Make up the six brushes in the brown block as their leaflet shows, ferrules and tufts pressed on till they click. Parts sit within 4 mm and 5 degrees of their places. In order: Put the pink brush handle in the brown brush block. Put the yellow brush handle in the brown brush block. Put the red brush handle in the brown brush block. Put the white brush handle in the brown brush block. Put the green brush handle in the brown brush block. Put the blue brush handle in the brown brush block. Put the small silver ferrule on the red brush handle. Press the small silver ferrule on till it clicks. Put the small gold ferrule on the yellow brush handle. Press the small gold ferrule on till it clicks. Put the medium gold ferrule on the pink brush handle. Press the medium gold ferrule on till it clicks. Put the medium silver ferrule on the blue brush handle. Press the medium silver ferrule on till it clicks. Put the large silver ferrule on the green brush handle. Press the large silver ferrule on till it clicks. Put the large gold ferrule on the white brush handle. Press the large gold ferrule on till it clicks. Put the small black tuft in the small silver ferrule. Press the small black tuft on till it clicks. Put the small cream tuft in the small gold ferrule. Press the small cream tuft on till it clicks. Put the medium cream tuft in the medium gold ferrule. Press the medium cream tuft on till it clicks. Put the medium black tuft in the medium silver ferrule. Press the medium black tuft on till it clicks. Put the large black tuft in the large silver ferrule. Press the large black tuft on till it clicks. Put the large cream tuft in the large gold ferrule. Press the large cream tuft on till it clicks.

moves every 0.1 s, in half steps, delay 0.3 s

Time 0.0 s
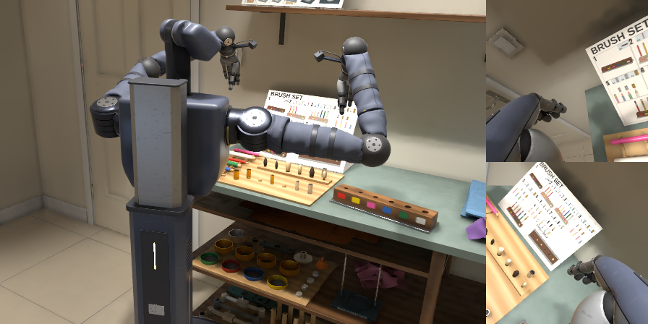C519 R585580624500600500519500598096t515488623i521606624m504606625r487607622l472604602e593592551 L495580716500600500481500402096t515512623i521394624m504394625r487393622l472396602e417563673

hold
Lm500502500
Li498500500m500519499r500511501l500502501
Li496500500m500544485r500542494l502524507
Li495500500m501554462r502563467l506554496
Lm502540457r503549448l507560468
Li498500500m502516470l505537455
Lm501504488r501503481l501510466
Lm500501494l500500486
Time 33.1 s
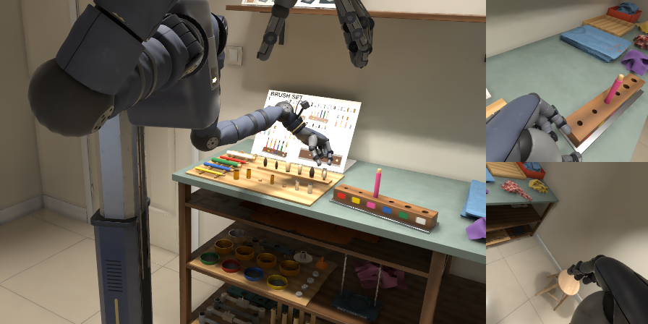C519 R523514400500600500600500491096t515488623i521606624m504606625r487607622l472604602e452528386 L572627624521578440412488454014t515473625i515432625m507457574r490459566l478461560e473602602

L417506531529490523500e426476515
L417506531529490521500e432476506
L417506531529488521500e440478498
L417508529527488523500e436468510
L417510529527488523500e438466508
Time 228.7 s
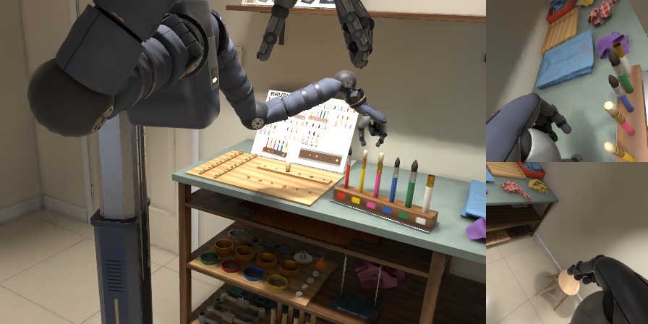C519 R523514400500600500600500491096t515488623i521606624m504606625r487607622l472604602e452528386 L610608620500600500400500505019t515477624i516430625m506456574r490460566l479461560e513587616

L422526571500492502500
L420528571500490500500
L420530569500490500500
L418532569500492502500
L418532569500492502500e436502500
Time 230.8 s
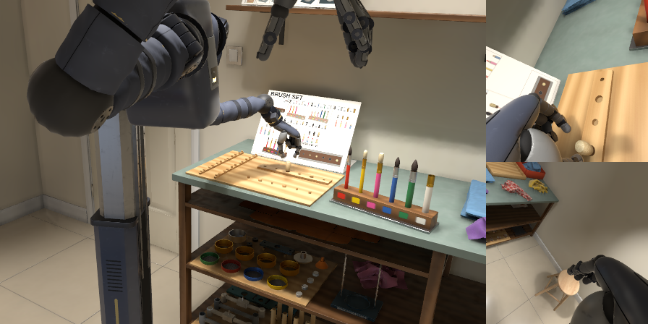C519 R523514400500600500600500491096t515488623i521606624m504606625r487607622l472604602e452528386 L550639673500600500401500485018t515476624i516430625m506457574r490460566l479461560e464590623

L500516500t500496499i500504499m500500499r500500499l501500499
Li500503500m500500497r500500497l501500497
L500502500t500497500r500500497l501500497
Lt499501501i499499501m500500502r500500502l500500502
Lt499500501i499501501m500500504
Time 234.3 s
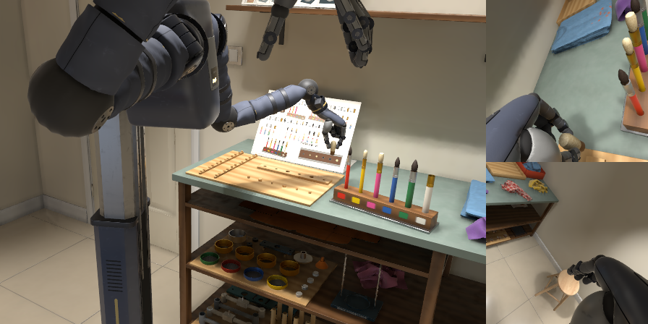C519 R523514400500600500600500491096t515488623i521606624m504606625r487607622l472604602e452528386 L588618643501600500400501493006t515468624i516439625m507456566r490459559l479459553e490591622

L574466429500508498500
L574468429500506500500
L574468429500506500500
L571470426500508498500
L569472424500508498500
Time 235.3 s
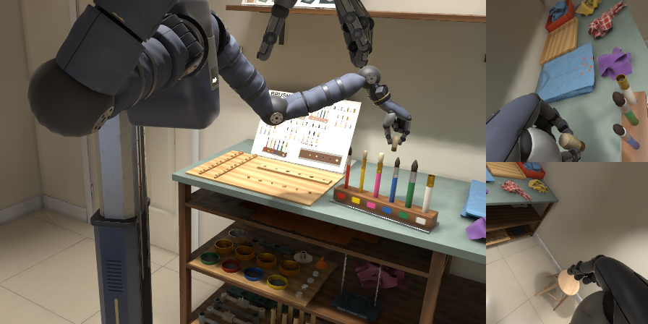C519 R523514400500600500600500491096t515488623i521606624m504606625r487607622l472604602e452528386 L629600604501600500400501507006t515468624i516439625m507456566r490459559l479459553e530580607

L543510416500504498500
L532524427500504498500
L518536451
L507538476
L500528492
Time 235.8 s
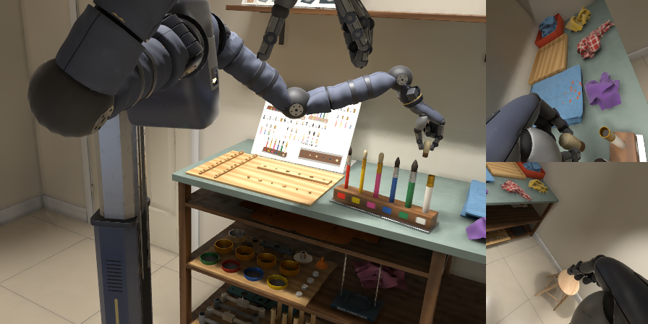C519 R523514400500600500600500491096t515488623i521606624m504606625r487607622l472604602e452528386 L644598581501600500401501512006t515468624i516439625m507456566r490459559l479459553e543571592

L500510498
hold
hold
L500508500
L498518500
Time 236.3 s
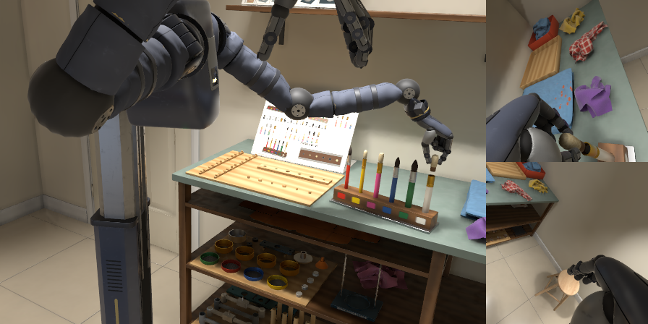C519 R523514400500600500600500491096t515488623i521606624m504606625r487607622l472604602e452528386 L646606573501600500401501514006t515468624i516439625m507456566r490459559l479459553e544570587

L498518500
L500514502500500498500
L500512500
L500514500
L500516500
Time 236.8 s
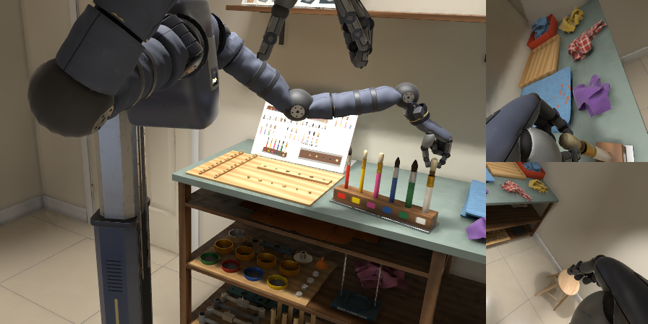C519 R523514400500600500600500491096t515488623i521606624m504606625r487607622l472604602e452528386 L646609573501600500401501514006t515468624i516439625m507456566r490459559l479459553e544571587

L500516500
L500510500
hold
hold
Lt500497499i500503499
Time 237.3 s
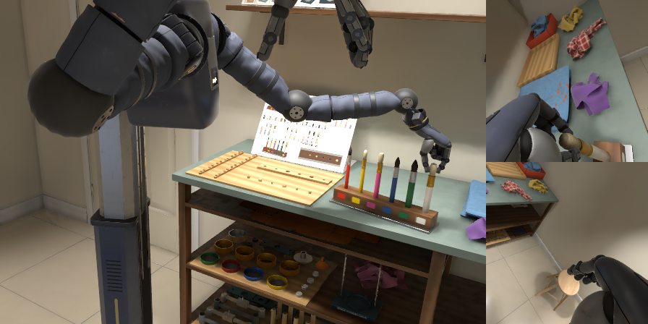C519 R523514400500600500600500491096t515488623i521606624m504606625r487607622l472604602e452528386 L647613573502600500401502514006t515468624i516439625m507456566r490459559l479459553e543572587

L498500500t500499500i500501500
Lt500502500i500499500
L498500500t500503500i500497500
L496500498500500498500t500504500i500496500
L494500498t500507500i500492500m500500502r500500502l500501501
L494500498498500496500t500515500i500485500m500501503r500501504l500501502
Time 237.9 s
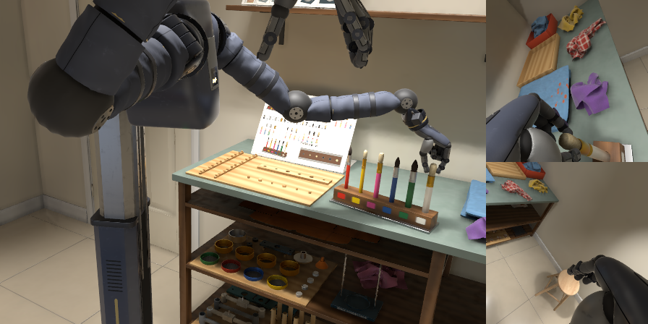C519 R523514400500600500600500491096t515488623i521606624m504606625r487607622l472604602e452528386 L646612573502600500401502514008t515470624i516437626m507456566r490459559l479459553e543572587

L494500496m500502504r500501504
L492500496500500496500t500508500m500500505r500500504l500500502
L492498494500500496500m500499504r500500502l500500502
L490500494498502496500m500499503r500500502e486512514
L490502494498502496500l500500502e487512518
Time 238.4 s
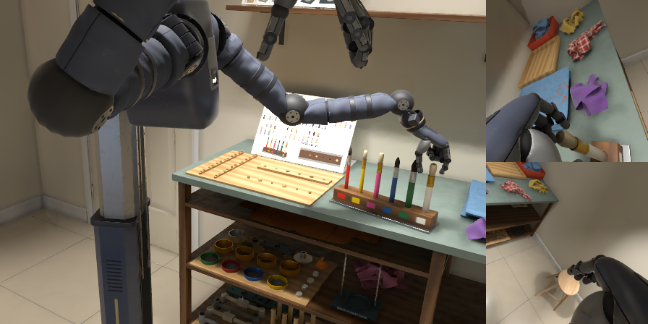C519 R523514400500600500600500491096t515488623i521606624m504606625r487607622l472604602e452528386 L645613572505600499401505513030t515484624i516422626m507458570r491460563l479460555e541575588

L492506498e490508510
L496510500
L500514500l500500501
L500520500l501501501
L498530500
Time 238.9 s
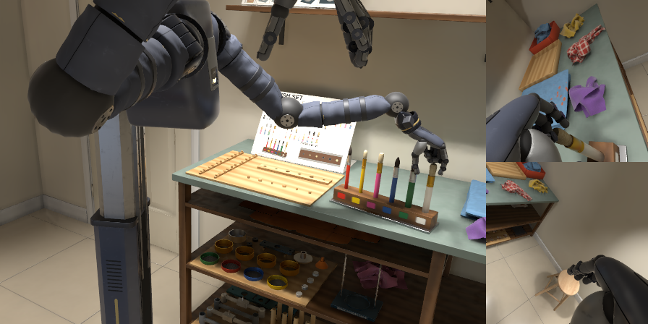C519 R523514400500600500600500491096t515488623i521606624m504606625r487607622l472604602e452528386 L643613571508600499401508514032t515486624i516421626m507457574r491460565l478460558e538578590

L496540502m499500502
L496540502m499499504
hold
hold
hold
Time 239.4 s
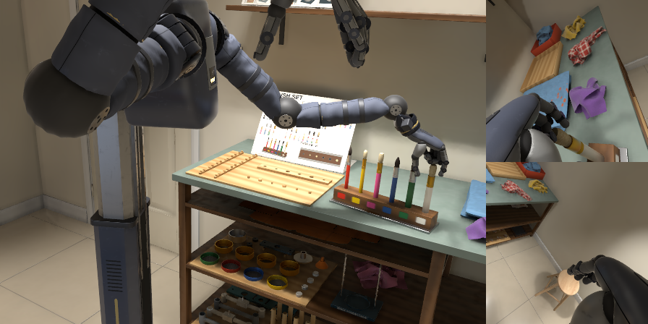C519 R522514400500600500600500491096t515488623i521606624m504606625r487607622l472604602e452528386 L643614571511599499402511514032t515486624i516421626m506457571r491460565l479461559e537578590

L494538504m500500505
hold
L494530504
L496516504m500500506
L496504504m500500506
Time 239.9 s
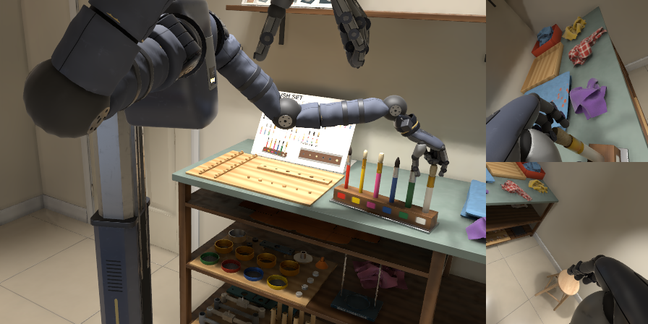C519 R522514400500600500600500491096t515488623i521606624m504606625r487607622l472604602e452528386 L643614571511599499402511514032t515486624i516421626m506456572r491460565l479461559e537579590

L498494502
L500482502500500508500
L502470502500500514500
L506456504502500514500m500500497
L506444504
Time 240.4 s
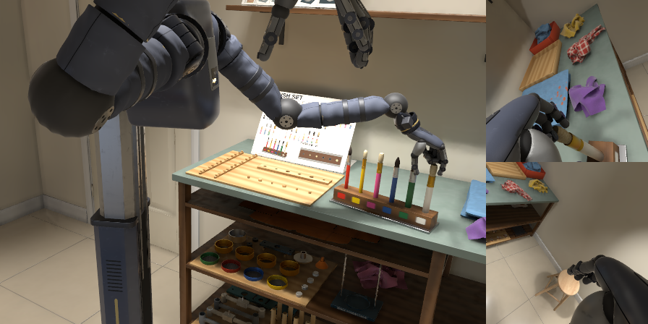C519 R523514400500600500600500491096t515488623i521606624m504606625r487607622l472604602e452528386 L642613571507600499401508514032t515486624i516421626m506456578r491460565l479461559e537579590

L492438510t500502500i499498500m500500497
L467440523
L443446534t500502500
L427454543i500499500
L422460547
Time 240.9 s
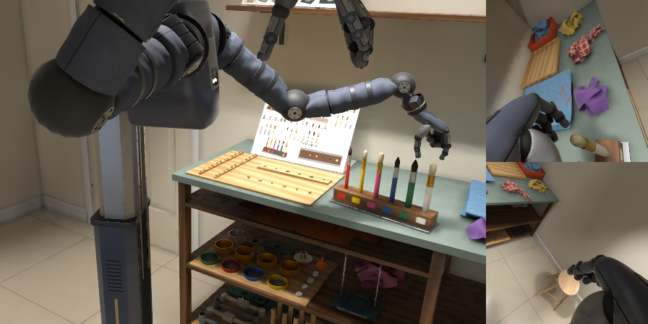C519 R523514400500600500600500491096t515488623i521606624m504606625r487607622l472604602e452528386 L641600573500600500401500514034t515487624i515420626m506456575r491460565l479461559e542573591

L420462547
L423468545
L429474540
L439484534
L453498528
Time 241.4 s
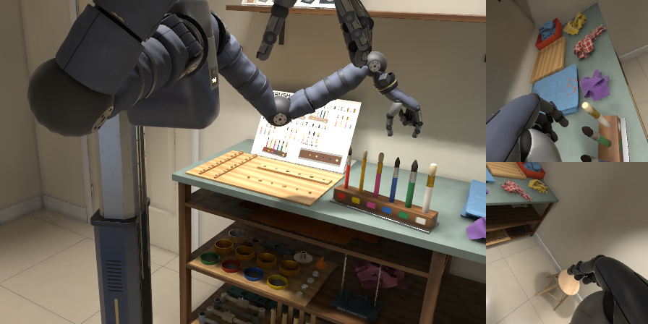C519 R523514400500600500600500491096t515488623i521606624m504606625r487607622l472604602e452528386 L621587584501600500401501514036t515488624i515418626m506456575r491460565l479461559e532580602

L471506517
hold
hold
hold
hold
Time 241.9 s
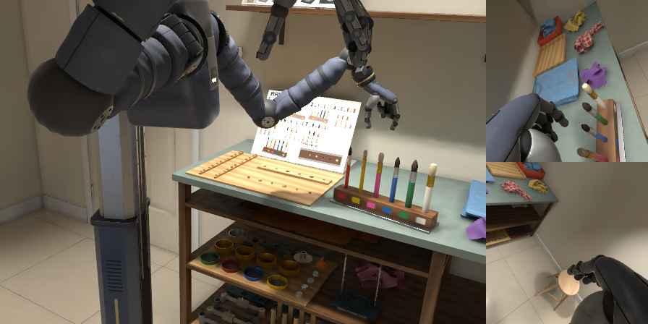C519 R523514400500600500600500491096t515488623i521606624m504606625r487607622l472604602e452528386 L609585592501600500401501514036t515488624i515418626m506456575r491460565l479461559e523584610

hold
hold
hold
hold
hold
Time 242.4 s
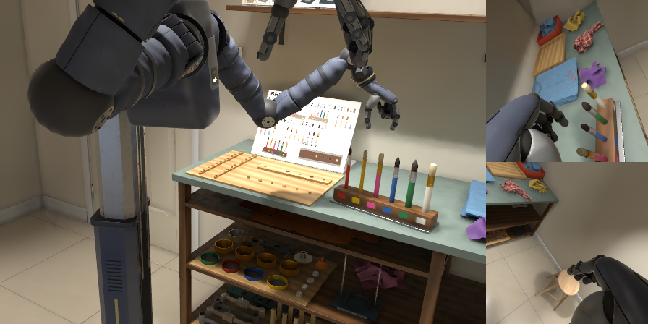C519 R523514400500600500600500491096t515488623i521606624m504606625r487607622l472604602e452528386 L609585592500600500401500514036t515488624i515418626m506456575r491460565l479461559e523584610

hold
hold
hold
hold
hold
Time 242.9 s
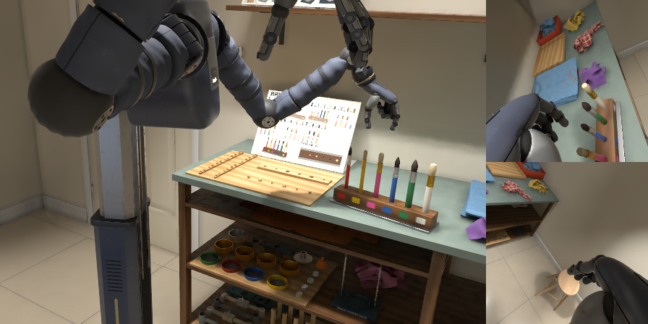C519 R523514400500600500600500491096t515488623i521606624m504606625r487607622l472604602e452528386 L609585591500600500401500514036t515488624i515418626m506456575r491460565l479461559e523584610

hold
hold
hold
hold
hold
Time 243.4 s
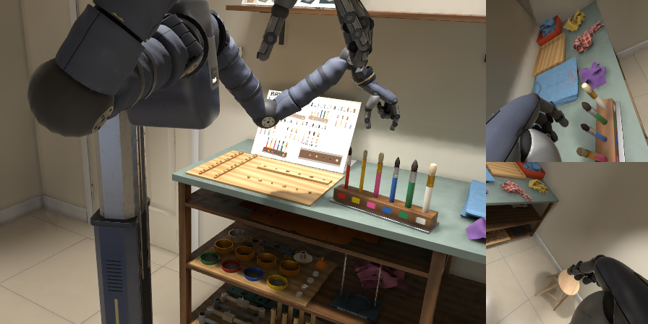C519 R523514400500600500600500491096t515488623i521606624m504606625r487607622l472604602e452528386 L609585591500600500401500514036t515488624i515418626m506456575r491460565l479461559e523584610

done
